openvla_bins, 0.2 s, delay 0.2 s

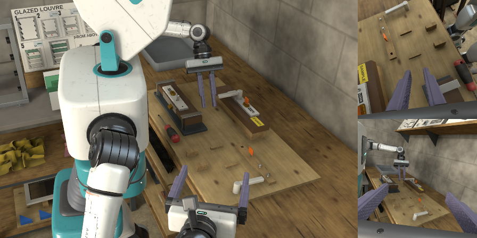R 80 128 927, 24 -48 85, 97 9 -22, 128. L 109 -54 1500, 13 99 7, -99 13 -10, 27. Base. Camera 933, 0 -83 -56

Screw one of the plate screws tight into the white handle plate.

128 128 128 128 128 128 255 150 147 107 151 134 137 54 128 128 128
